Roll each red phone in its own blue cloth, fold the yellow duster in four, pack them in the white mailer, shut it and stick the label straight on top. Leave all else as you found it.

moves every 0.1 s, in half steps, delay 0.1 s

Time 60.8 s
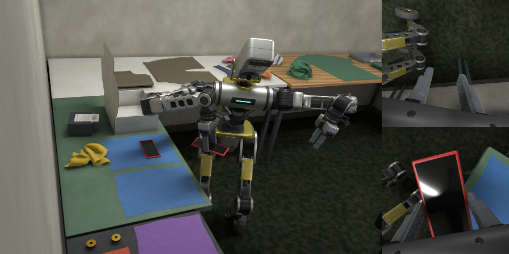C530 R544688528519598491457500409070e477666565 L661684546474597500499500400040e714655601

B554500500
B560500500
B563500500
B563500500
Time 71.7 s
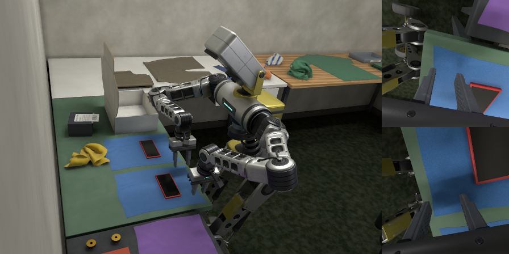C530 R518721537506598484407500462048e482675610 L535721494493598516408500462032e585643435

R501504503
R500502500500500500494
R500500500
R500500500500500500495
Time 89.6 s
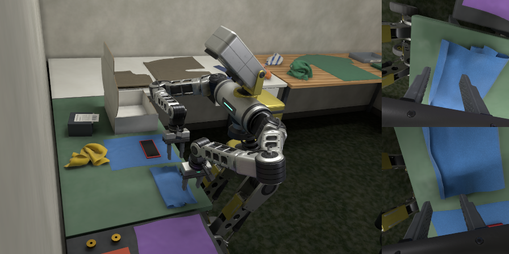C530 R508715543507598484407500462045e481669620 L526716496494599514407500462049e575640437

R435484570500500500516 L446496521492500497517
R435484570 L445496523492500497500
R433486568502500501517 L445498523492500497514
R433490563 L449506524
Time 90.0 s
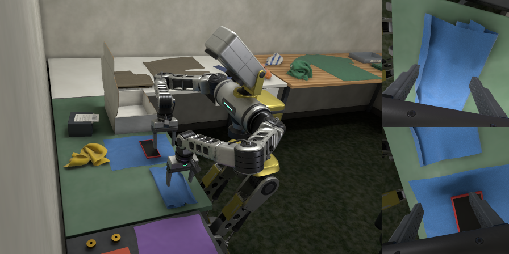C530 R494711558507598483407500462075e485665639 L514715500497600508407500462084e560638444

R436492554500500500508 L456512527498500499504
R452496538 L469516521
R469498523 L480514514497500501500
R483500511
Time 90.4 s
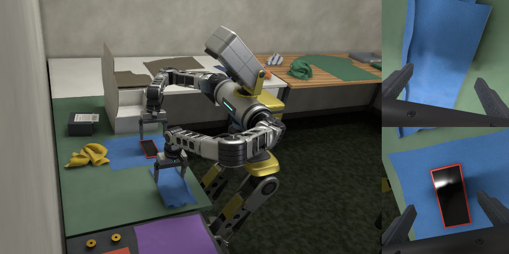C530 R481709570507598483407500462100e490662650 L505717506499600505407501462102e549639451

L497502501
L500500500
hold
hold
L500506500
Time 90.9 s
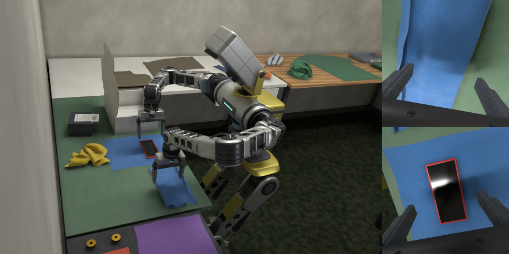C530 R479709571507598483407500462100e491661651 L503718506498600504407500462102e548639452

L498514499e497502501
L498522499e494504504
L498528499
L498528499
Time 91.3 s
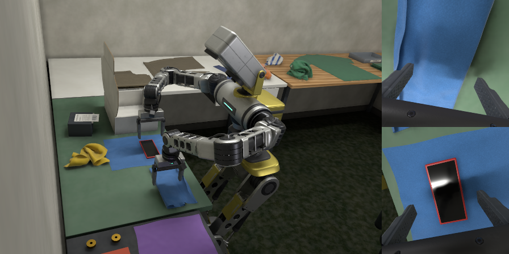C530 R479709571507598484407500462100e491661651 L503722506498600504407500462102e547640452

L498522499
L500516500
L500510500
L498506499
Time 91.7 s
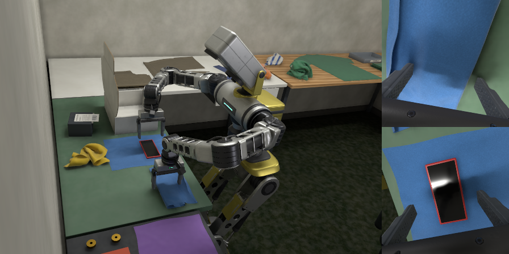C530 R479709571506598483407500462100e491662651 L503726506498600504407500462102e546643453

L498504499
L500502500
hold
hold
hold
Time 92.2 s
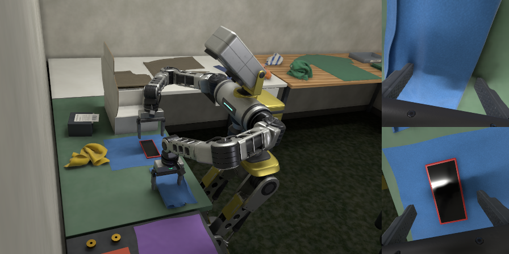C530 R479709571507598483407500462100e491662651 L503727506498600504407500462102e546643453

L500500500500500500490
hold
hold
hold
L500500500500500500490
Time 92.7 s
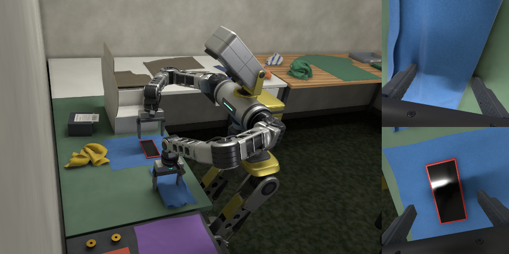C530 R479709571507598483407500462100e491662651 L503727506498600504407500462092e546643453

hold
hold
hold
hold
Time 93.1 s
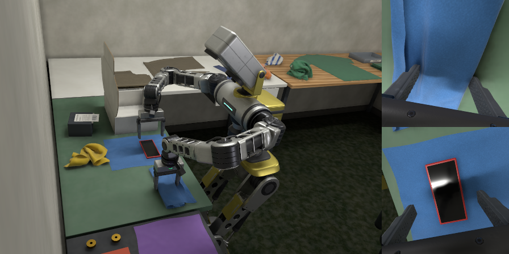C530 R479709571507598483407500462100e491662651 L503727506498600504407500462082e546643453

hold
L500500500500500500493
hold
L500500500500500500493
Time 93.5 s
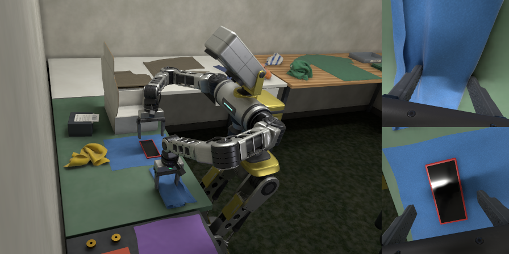C530 R479709571506598483407500462100e491662651 L503727506498600505407500462075e546643453

hold
hold
hold
L500500500500500500493
L500500500500500500504
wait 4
L500498500
L500492500
L500482500
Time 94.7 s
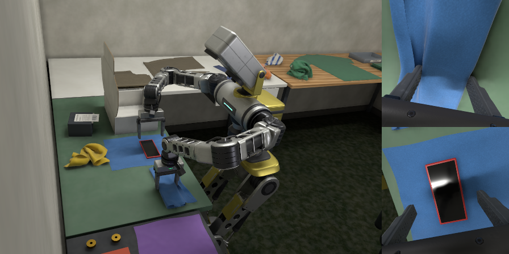C530 R479709571507598483407500462100e491662651 L503727506498600505407500462072e546643453

L501474498500498500500
L502468494500492500500
L503462491500484500500
L505454485500474500500
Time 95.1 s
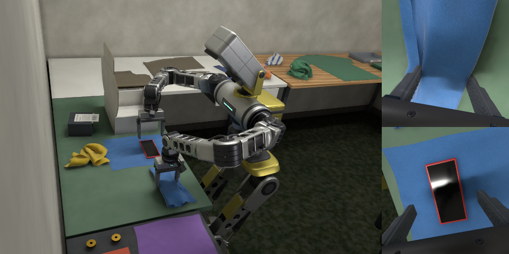C530 R479709571507598483407500462100e491662651 L503722506498600505408500460072e547641452

L507452479500468500500
L508460477500466500500
L508472477500466500500
L508486477500466500500e521486488
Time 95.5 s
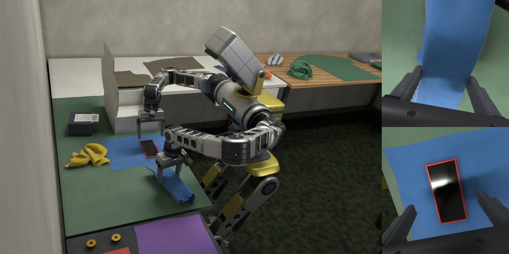C530 R479709571507598483407500462100e491662651 L504712502497600504420500440072e553636449

L507496475500466500500e521488488
L508500473500466500500
L509500474500464500500
L509500476500464500500
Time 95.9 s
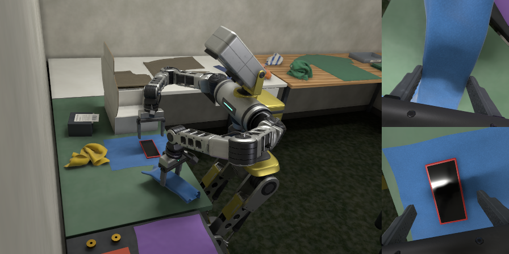C530 R479709571507598483407500462100e491662651 L506711497496600503435500424072e557634446

L507500475500466500500
L507500475500466500500
L507500475500466500500
L509500476500466500500
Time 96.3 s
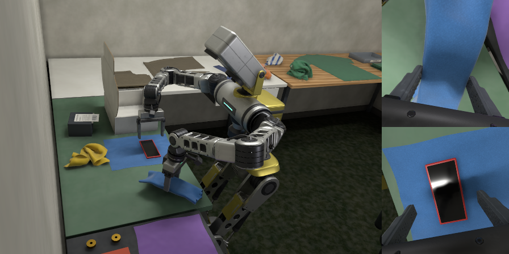C530 R479709571507598483407500462100e491662651 L508711491495600502461500408072e562634444

L509500474500466500500
L509500474500466500500
L507500475500464500500
L507500475500464500500e514494496
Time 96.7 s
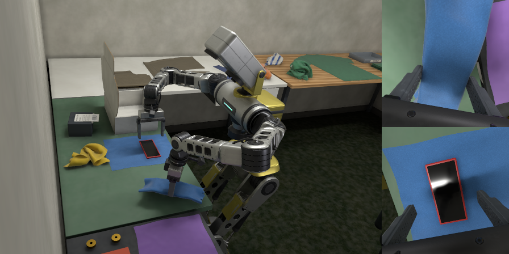C530 R479709571507598483407500462100e491661651 L510711485494600501486500401072e566635441

L509498476500466500500
L509498476500466500500
L509500476500466500500
L507500475500468500500
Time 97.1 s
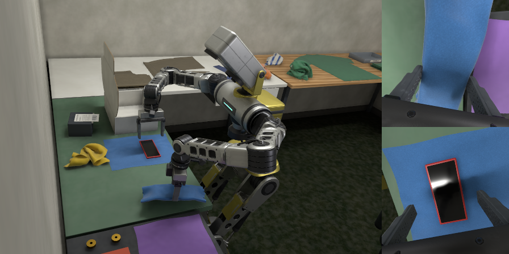C530 R479709571507598483407500462100e491662651 L511711479494600500513500401072e570634440

L508500477500470500500
L506500483498476499500
L503500491498484499500
hold
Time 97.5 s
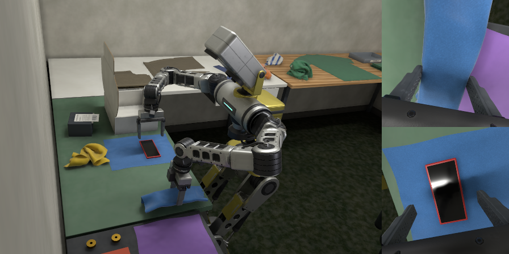C530 R479709571507598483407500462100e491662651 L513712475495600498535500406072e573635439

L501498498
hold
hold
hold
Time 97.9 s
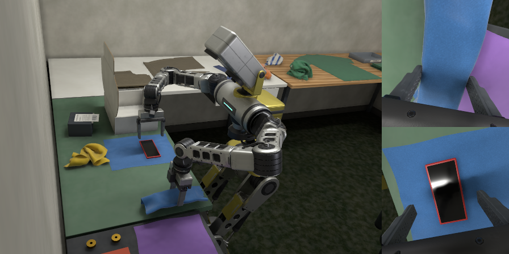C530 R479709571507598484407500462100e491662651 L513712474495600498538500407072e574635438

L503498491
L510500478
L513502469
L514506467
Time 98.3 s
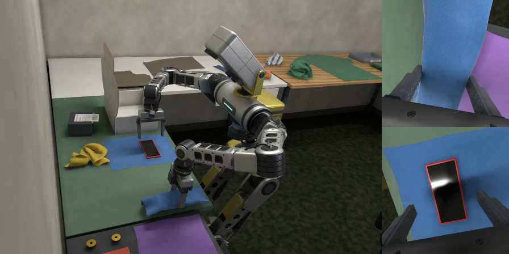C530 R479709571507598483407500462100e491662651 L514712471495600498538500407072e576636438

L507514481
L499522502
L491522518
L488520528
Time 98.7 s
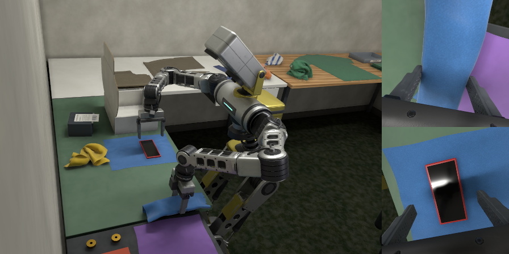C530 R479709571507598483407500462100e491662651 L515715469495600498538500407072e578638437

L487518531e467496509
L486518533
L487516531
L489516532
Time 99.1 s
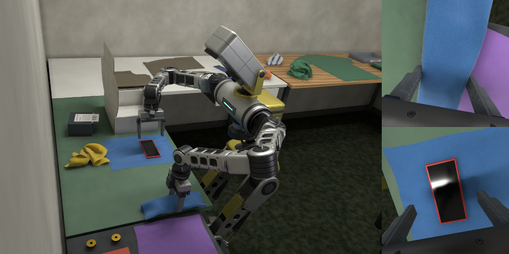C530 R479709571506598484407500462100e491661651 L512720475495600497538499407072e571638439

L490518528
L489518526502500501500
L491516520
L495514515
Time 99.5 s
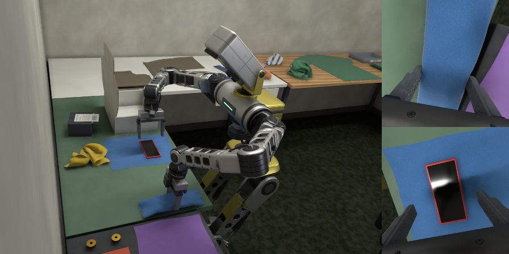C530 R479709571507598484407500462100e491661651 L510724481495600498538500407072e565639441

L497512509
L498508506
hold
hold
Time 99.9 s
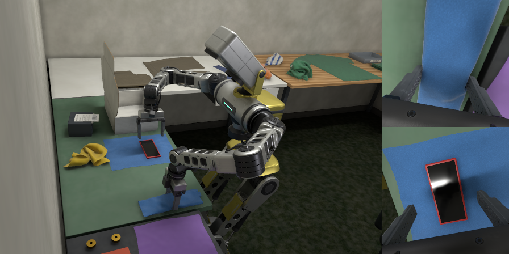C530 R479709571507598484407500462100e491661651 L509726483495600498538500407072e562641442

hold
L500500500500500500490
hold
hold
hold
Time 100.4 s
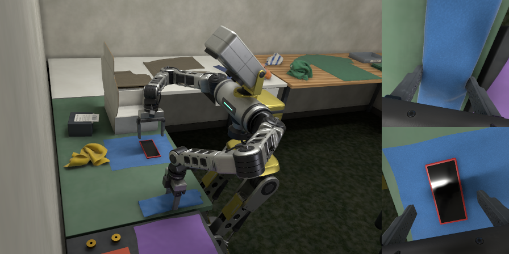C530 R479709571507598483407500462100e491661651 L509726483495600498538500407071e562641442

R499500496 L500496500500500500521
R498502487 L500490500
R497506471500500500506 L500480500500500500511
R497510454 L500468500
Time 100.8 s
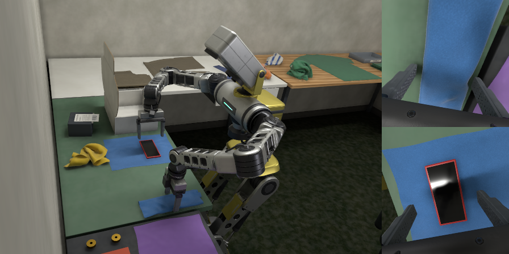C530 R479710570507598483407500462100e490662649 L509725483495600498538500407092e562640442

R498512446500500500507 L503462499500502500500
R497512448 L505464498500506500500e513478498
R498512457 L508472494500514500493
R501512468 L514480490500524500500
